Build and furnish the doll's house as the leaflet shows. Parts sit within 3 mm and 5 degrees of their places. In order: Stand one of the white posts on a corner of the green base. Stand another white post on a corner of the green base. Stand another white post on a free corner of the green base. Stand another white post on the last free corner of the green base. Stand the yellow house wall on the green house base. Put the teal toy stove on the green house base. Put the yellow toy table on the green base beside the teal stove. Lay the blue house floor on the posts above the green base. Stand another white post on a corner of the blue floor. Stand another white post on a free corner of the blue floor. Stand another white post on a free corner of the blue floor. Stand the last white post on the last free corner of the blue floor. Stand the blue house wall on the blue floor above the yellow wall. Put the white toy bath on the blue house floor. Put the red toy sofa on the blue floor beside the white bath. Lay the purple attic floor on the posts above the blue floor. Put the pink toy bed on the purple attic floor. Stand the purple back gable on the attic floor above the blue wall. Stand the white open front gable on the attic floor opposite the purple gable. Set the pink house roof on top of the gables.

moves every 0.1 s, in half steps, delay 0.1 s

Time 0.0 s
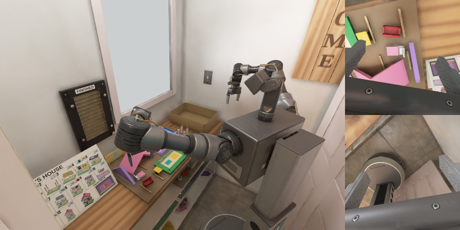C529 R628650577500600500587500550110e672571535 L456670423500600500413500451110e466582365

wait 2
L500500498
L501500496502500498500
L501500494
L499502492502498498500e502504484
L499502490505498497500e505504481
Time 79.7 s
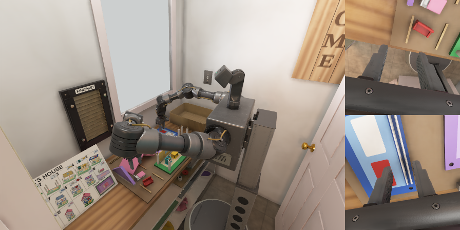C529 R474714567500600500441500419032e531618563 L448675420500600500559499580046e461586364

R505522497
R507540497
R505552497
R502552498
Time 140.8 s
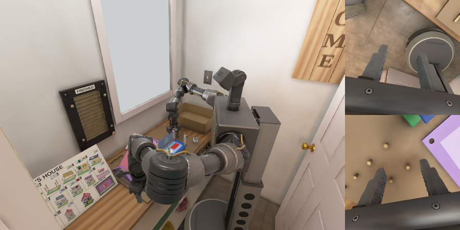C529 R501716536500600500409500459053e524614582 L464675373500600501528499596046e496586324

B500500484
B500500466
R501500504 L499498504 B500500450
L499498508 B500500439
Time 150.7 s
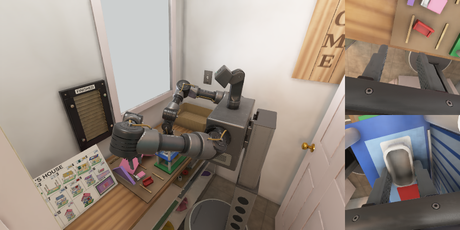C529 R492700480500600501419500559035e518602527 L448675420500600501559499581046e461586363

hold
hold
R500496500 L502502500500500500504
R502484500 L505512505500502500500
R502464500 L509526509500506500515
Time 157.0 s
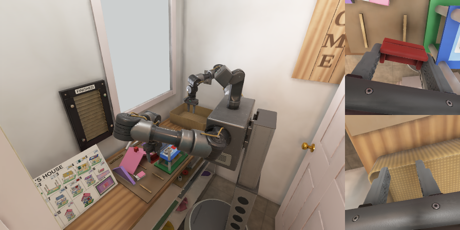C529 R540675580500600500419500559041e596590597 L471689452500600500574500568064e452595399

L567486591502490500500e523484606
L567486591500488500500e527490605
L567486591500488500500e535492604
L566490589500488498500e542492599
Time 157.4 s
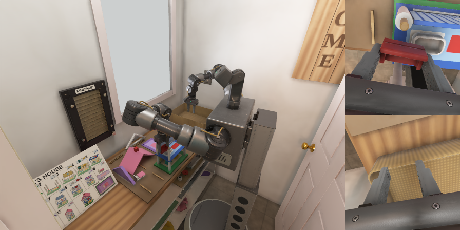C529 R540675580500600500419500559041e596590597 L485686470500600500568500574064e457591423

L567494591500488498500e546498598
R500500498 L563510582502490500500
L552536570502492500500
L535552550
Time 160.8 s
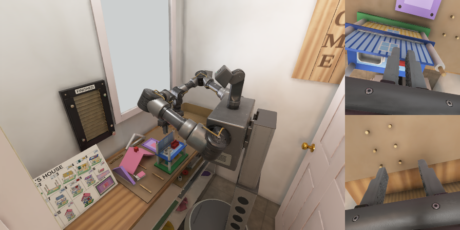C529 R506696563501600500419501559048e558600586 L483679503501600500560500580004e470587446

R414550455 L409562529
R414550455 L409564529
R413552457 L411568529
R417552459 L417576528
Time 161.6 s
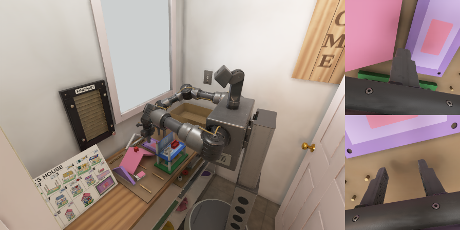C529 R474717547501600500419501559048e528619559 L451709513501600500560499580000e472613458

L495556505
L500528502500498502500
R500498500
hold
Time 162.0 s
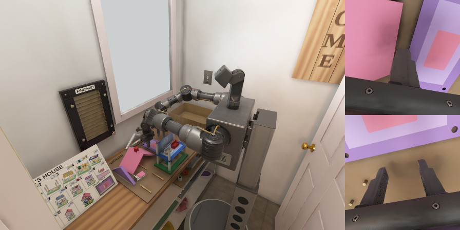C529 R473719547501600500419500559048e527621557 L450718514501600500559500581000e474623461

hold
hold
R503516496 L502516500e502522502
R503532492e497516493 L502532500e507540505
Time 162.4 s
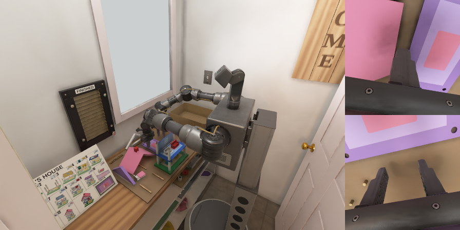C529 R473720546500600500419500559048e527622557 L450719514500600500559500581000e474624462

R501546492 L504546501
R501548496 L502546502
R500538498 L502538500
R500524500 L500524500
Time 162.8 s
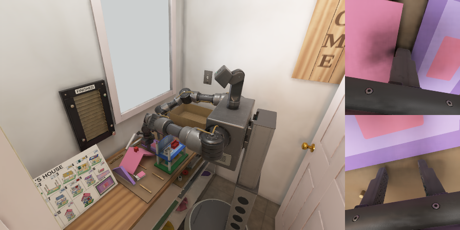C529 R474728545501600500419501559048e526626555 L450728514500600500559500581000e477631463

R500510500
hold
R498500498 L502500502
R497500495 L505500505
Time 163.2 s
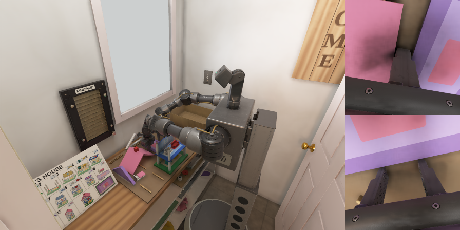C529 R473730545500600500419500559048e526629554 L450730514500600500559500581000e478634464

R497500493 L507500507
R497498493 L505500507
R495498493 L505500507
R493498491 L505500507
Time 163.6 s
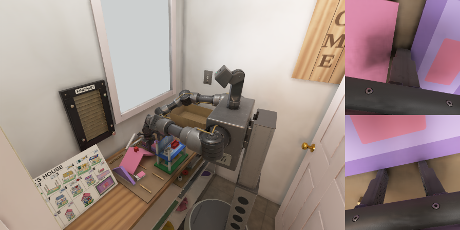C529 R473730545501600500419500559048e525629554 L451730515500600500559500581000e479634465

L507500507
hold
hold
R495484491 L507484507502502498500
R495464491 L507466507
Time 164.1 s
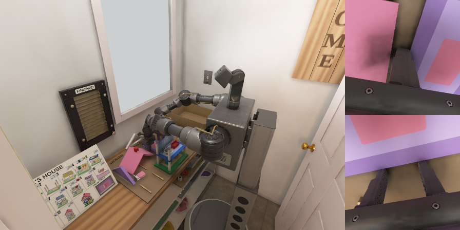C529 R473730544501600501419500559048e525629553 L451730515499600499559501581000e480635466

R493440491 L505442507
R496424489 L507426507
R495416491 L507416507
R495414491e507436507 L507414507
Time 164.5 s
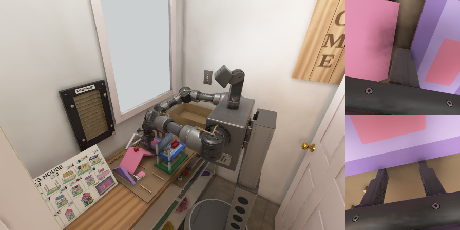C529 R473720544501600501419500559048e526622555 L451720515499600499559501581000e476626463

R493414491 L507414507
R495414491 L507416507
R496414489 L507414507
R495416491 L509416507
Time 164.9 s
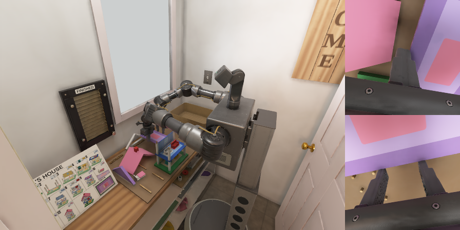C529 R473701545501600502419500559048e528607557 L450701515499600499559501581000e474611461

R495418491 L509418507
R493422491 L509424505503498496500
R491434491498488502500 L514434500502490498500
R487446494498478502500 L521448495502480498500e495452477
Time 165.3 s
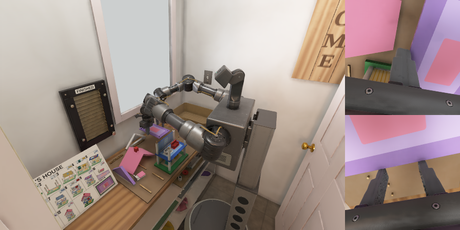C529 R473685545501600502419500558048e530597556 L451685515499600499557501582000e475601459

R487456492496472501500 L527456492502474498500e494450473
R488458488496470501500 L532458489503470496500e493452469
R492462483498468502500 L537460485505470497500e487456464
R495464479497468504500 L539464482504470499500e488458462
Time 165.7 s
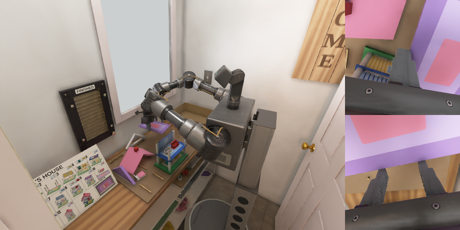C529 R471676545501600501409501541048e530591553 L455676511499600499540501591000e473591453

R498468471498468502500 L542470478502470498500e488466462
R501474468496468501500 L546472475502470498500e488470462
R503480464496468501500 L547478473504470499500e486472459
R506486462498468502500 L548484475505470497500e487478464
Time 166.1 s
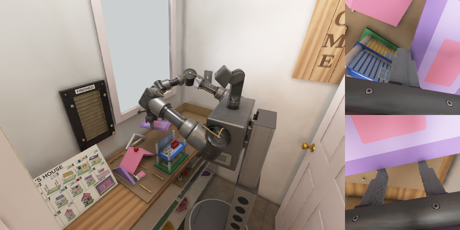C529 R471671542501600502403500523049e531587551 L462671506499600499522501597000e471586447

R506490460498468502500e504478488 L548490475505468497500e489480468
R506494458496468501500 L549492473502468498500e492478471
R508498457496468499500 L549494473502470498500e492484473
R508500457498468500500 L548496475502470498500
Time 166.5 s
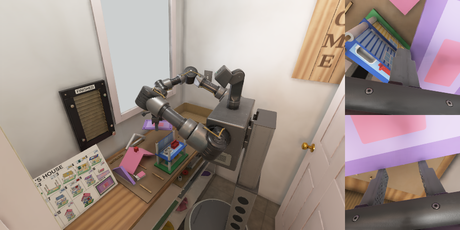C529 R473669535500600502400500499049e532583549 L473669498499600499498501600000e469581439

R508500457498468500500 L548498477504470499500
R509498455496468499500 L546498477504468501500
R509500453496468499500 L546498479504470501500
R511500453496468499500 L546498479502468500500
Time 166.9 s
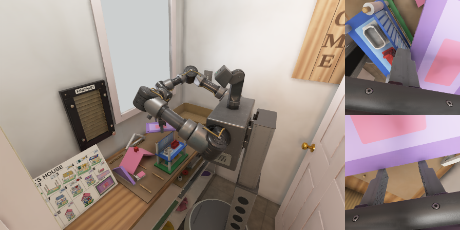C529 R474669529500600502402501480049e531581547 L481669493500600500479500598000e467581436

R513500451496468499500 L545498480502468498500
R513500451498468500500 L543498480502470500500
R512500449498466500500 L543498480504470501500e501494494
R514500449496468499500 L541498482504468501500e509482497
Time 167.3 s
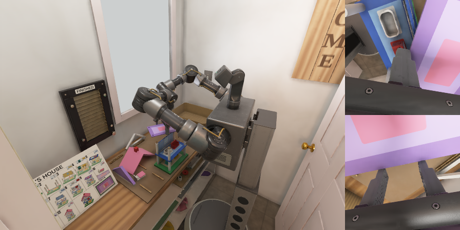C529 R476670521500600502409500459049e531580544 L491670487500600499458501591000e466581435

R516500450496468499500 L541498482504468501500e512474498
R516500450498468498500 L541500484502468500500e512480502
R516502448498466498500 L539502484502468500500
R516504448496466497500 L537502483502468500500
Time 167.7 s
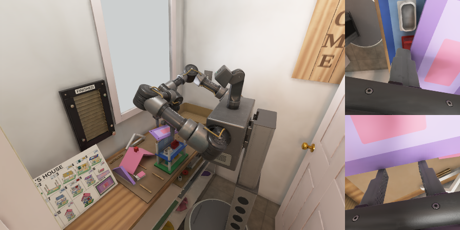C529 R478670511499600502422501438048e530578539 L501670482500600500437500578000e468578435

R518504446496468497500 L535502485502468502500
R520506448498468498500 L535504485502470502500
R521512457498474500500 L528508486502476502500
R519516464498482498500 L522514487502484500500
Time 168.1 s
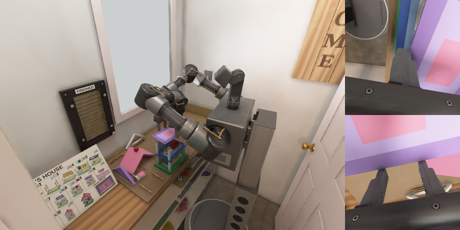C529 R481671502498600502436500423049e529577535 L509671478500600500422500563000e469578438

R513512478 L509510493
L498504500502496502500
L495498503502498502500
hold
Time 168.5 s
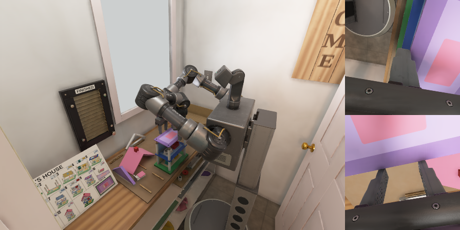C529 R482673499499600502440501420048e528578534 L511673476500600500419500559000e469579438

hold
hold
hold
R505504491496496497500 L496500501500498500500
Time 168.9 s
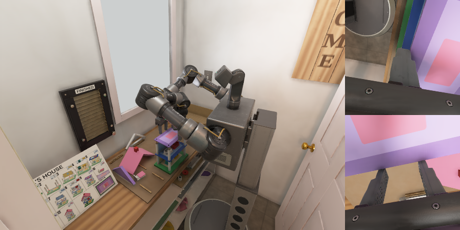C529 R482673499499600502440500420048e528578534 L511673476500600500419500559000e469579438

R506508489495494495500 L496502499498496500500
R506508489
R505504493
L495498503502498502500
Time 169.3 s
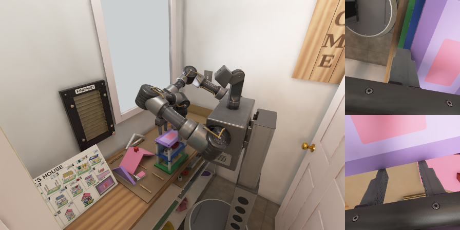C529 R482674498500600500442500419049e528579534 L511673476502600498419502558000e469580439

L495498503
hold
R507502495 L495502503
R507506495 L495506503
R507510495 L495508503
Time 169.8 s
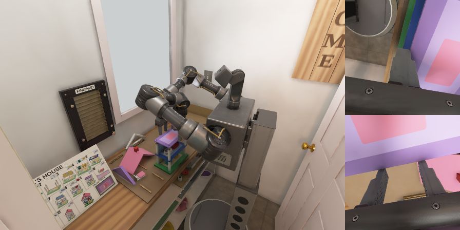C529 R482674498500600500442500419049e527579534 L512674476502600498418502558000e469580439

R507512495 L493508503
R507512495 L493508503
R507512495 L493510503
R507512495 L495510503
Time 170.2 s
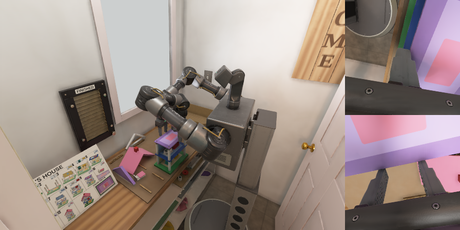C529 R482676498500600500442500419049e527580535 L512676476502600498418502558000e469581440

R507512495 L495510503
R507510495 L495510503
R507510495 L493510503
R507510495 L493506503
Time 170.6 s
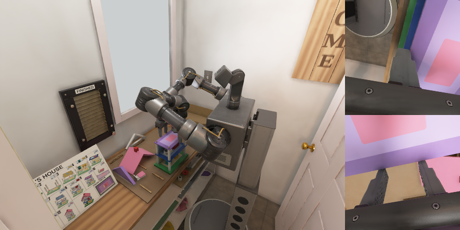C529 R482679498500600500442500419049e526582535 L512679476502600498418502558000e468584441

hold
hold
R507500495
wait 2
L495500503
R505502495
R502502498 L500500500
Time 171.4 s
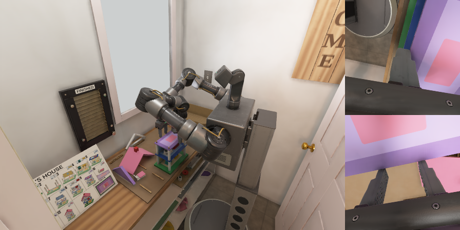C529 R482680498500600500442500419049e526583535 L512679476502600498418502558000e468584441

R498502500 L503500496
R493500505 L507500493
R489496508e501494496 L511496492
R493484507 L505484493
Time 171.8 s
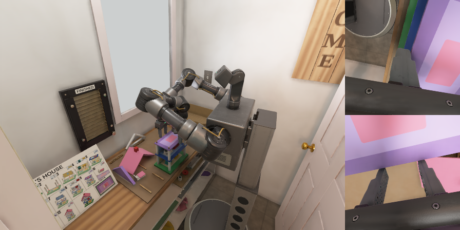C529 R481680498501600499442500418048e525583535 L512679475501600499418501557000e468584441

R501470506 L493472493500500500515
R519460523 L464464484500502500500e488470448
R536460546 L435462474500504500536e477472422
R550476568 L414474465500506500500e467488408
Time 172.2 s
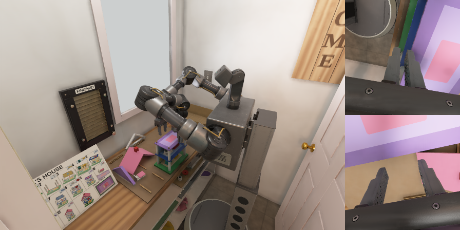C529 R483674502501600499442500418048e530577539 L508673473501600499419501558022e466578432

R559494582 L403490461500506500531e464504406
R564504588 L399500461500506500500e467512410
R564504588 L397502460500506500500
R564504588 L399502459500506502500
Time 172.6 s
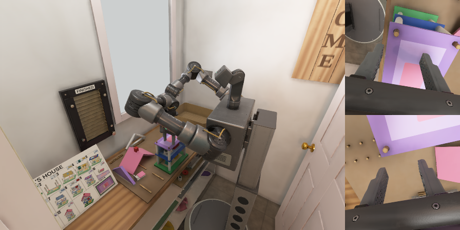C529 R493672517500600499442500418048e538575552 L491671466501600499421501561060e460579417

R566504589e564492572 L399502459500508502500e487510427
R566504587 L401502461502508502500e498492435
R564504588502500500500 L399502461502506502500e501492441
R566504589 L397508460500506502500e497504451
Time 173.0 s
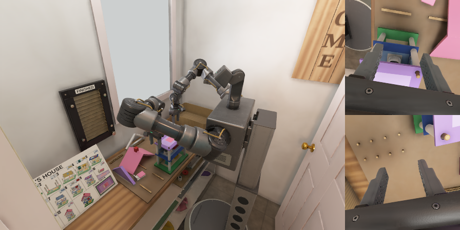C529 R507673535500600499442499418048e552573568 L469672458501600500424501565060e457581401

R564506586e576524572 L403518461500508502500
R564504588e582530573 L412542467500508502500
R563506590e585534567 L429566473500506502500e478556483
R564506588e588534560 L454590483500504502500e475570494
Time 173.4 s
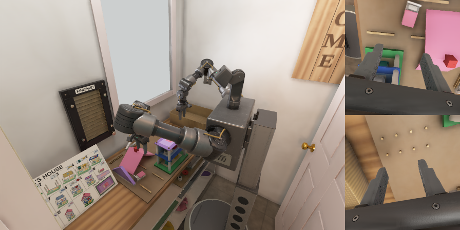C529 R522674555500600500442500418048e573578585 L447678449501600500428500570060e454588392

R564506586 L477604492502504502500e477570505
R563504582 L494610499
R556502575502500500500 L502608500
R544502559 L502606500
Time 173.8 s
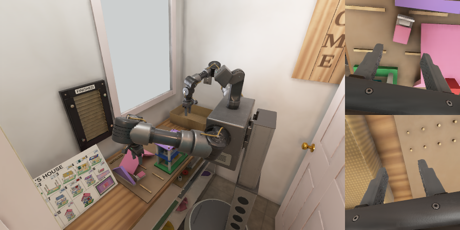C529 R533675571500600500442500418048e587583593 L442696447500600500430500571060e451599393

R529502539 L500596502
R511500518 L500574500500500500500
L500550500
R500498500 L500522500
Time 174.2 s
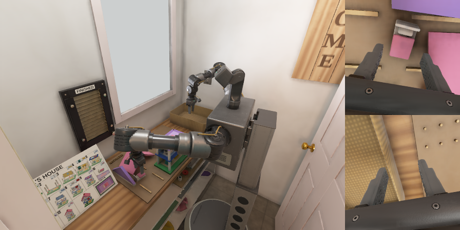C529 R540675580500600500442500418048e596585596 L443717448500600500430500571060e448614397

L502506500
L502500500
hold
hold
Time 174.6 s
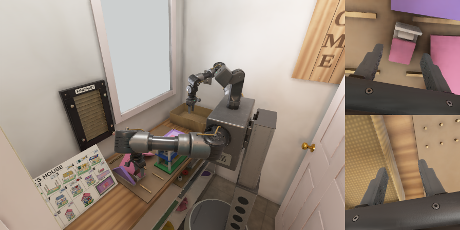C529 R540675580500600500442500418048e596585596 L443718448500600500430500571060e448614397

hold
R500500498
R500500498
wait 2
L500512500e499502504
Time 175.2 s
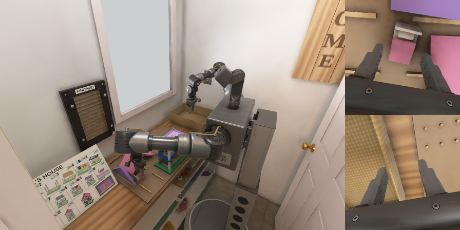C529 R540675580500600500442500418048e596585595 L443718448500600500430500571060e448614397

L500528500e499510508
L500542500e499526510
L500544502e497538506
L500536500e498540500
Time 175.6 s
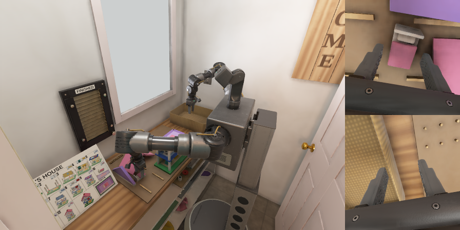C529 R540675580500600500442500418048e596585595 L443723448500600500430500571060e448617399

L500524500e501530496
L500512498
hold
R500500500
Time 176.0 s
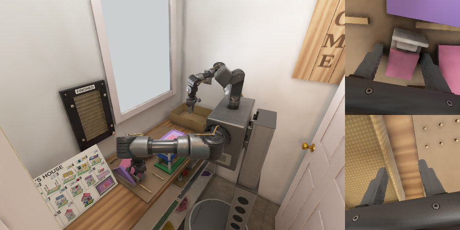C529 R540675580500600500442500418048e596585595 L443729447500600500430500571060e448623398

L500500502500500500476
hold
hold
hold
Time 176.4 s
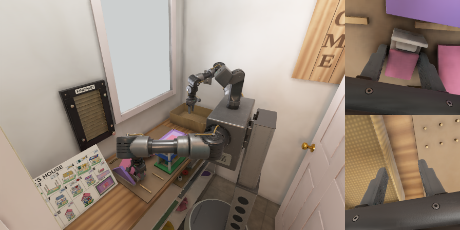C529 R540675580500600500442500418048e595585595 L443729448500600500430500571042e448623399

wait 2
L500496500500500500493
L500482500500500500504
L500464500
L500434500
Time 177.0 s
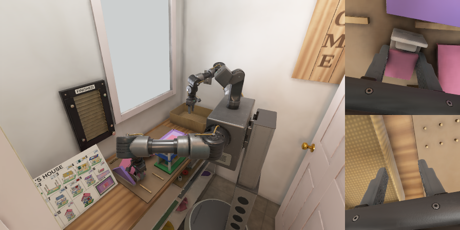C529 R540675580500600500442500418048e595585595 L443727448500600500430500571042e448621398

L502412498
L500394498
L500390500e509426483
L500386500e512422486
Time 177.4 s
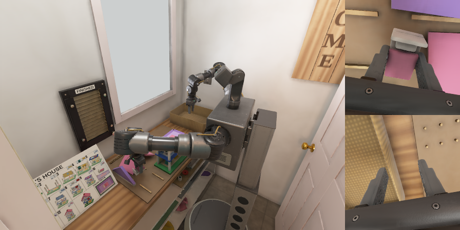C529 R540675580500600500442500418048e595585595 L443708448500600500430499571042e449608393

L500386500e515426484
L504386503e518428490
L511390508500498500500e523420497
L529400523500494500500e527418512
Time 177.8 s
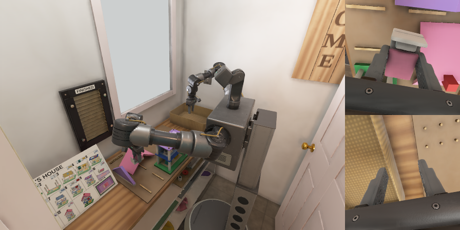C529 R540675580500600500442500418048e595585595 L443685448500600501429499571042e453592391

L549414536498492500500e524430526
L569440551498494498500e518454543
L582466561500494498500e512474554
L589486566500494500500e510482566
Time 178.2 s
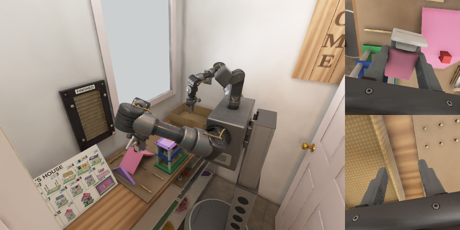C529 R540675580500600500442500418048e595585595 L452670455499600500426500568042e456582396

L591494568500492500500e513486575
L591496568500492498500e516490579
L591496566500494498500e520492582
L593494568500494500500e523490586
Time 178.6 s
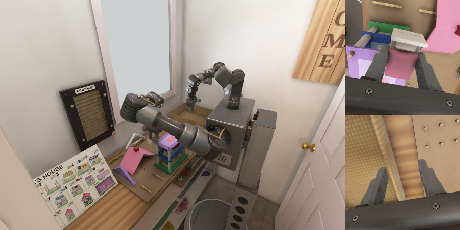C529 R540675580500600500442500418048e595585595 L471668468500600500423500564042e459579411

L589498566500494500500e527494587
L586512563500494498500e530504585
L575526556502494498500
L549532538
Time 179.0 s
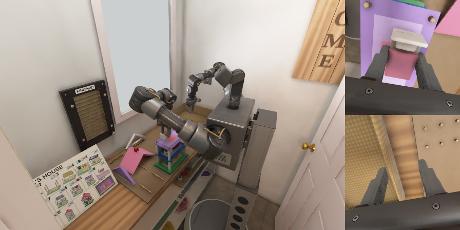C529 R540675580500600500442500418048e595585595 L490668482500600499420500560042e465578429

L526532518
L508522503500500500500
hold
hold
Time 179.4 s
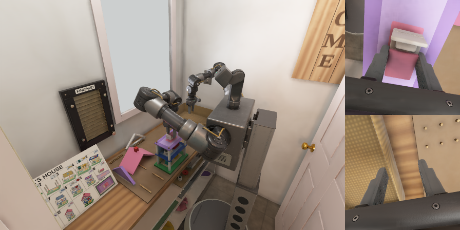C529 R540675580500600500442500418048e596585595 L497674487500600500419500559042e467582438

hold
hold
L500506502
L500510500
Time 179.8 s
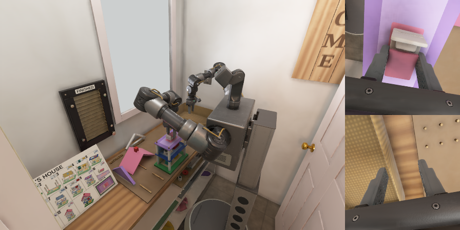C529 R540675580500600500442500418048e596585595 L497674487500600500419500559042e467582438

L500514500
L500512500
hold
hold
